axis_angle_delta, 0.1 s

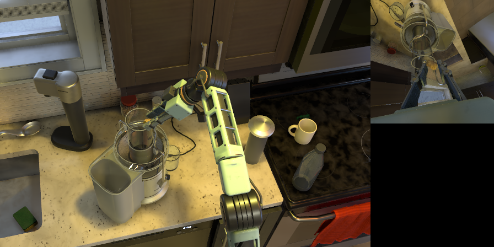R 587 162 492, 25 55 -80, -90 43 1, 32. Base. Camera -204 305 1553, 57 -18 -80, -25 -97 5

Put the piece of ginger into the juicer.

position: 5.0 2.4 -0.9; rotation: 0.75 -0.65 0.09 0.9; gripper: 2.3
base: 0.0 0.0 0.0
